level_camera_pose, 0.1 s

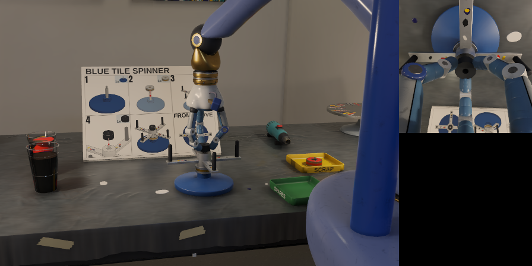R 15 284 1024, 0 100 1, -97 0 25, 24, tips 0 -20 146, 18 9 146, -17 10 146. Base. Camera 395, 0 24 97, 100 -1 0
R504571506500600501403500525024t500500500i500500500m500500500 B500500500

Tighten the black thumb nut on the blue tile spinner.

R504571506500600500427500568009t500509496i485494493m512492494
